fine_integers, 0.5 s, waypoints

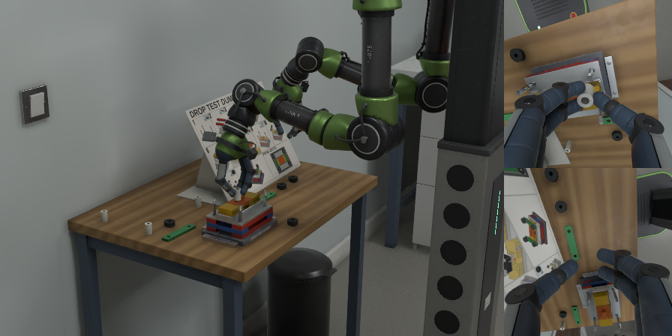R 436 -56 211, 0 1 -100, -99 10 0, 22, tips 0 -20 146, 12 19 146, -12 19 147. L 405 247 141, -4 -9 -100, 34 94 -10, 8, tips 0 13 145, 12 -11 146, -12 -12 146. Base. Camera -606 1761 848, 51 -79 -34, -84 -54 0
43576,-5641,21088,-21003,23307,101,2169,0,-2024,14568,1152,1857,14641,-1151,1853,14689,40453,24681,14099,-5354,-30658,1505,752,0,1287,14480,1151,-1149,14607,-1152,-1200,14624,0,0,0

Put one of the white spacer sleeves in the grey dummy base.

43524,-5618,21101,-21004,23305,97,2183,0,-1984,14535,1152,1821,14562,-1151,1828,14682,39483,25031,13535,-5519,-30797,1271,0,0,1097,14400,1151,-994,14506,-1151,-1052,14589,-5,2,1
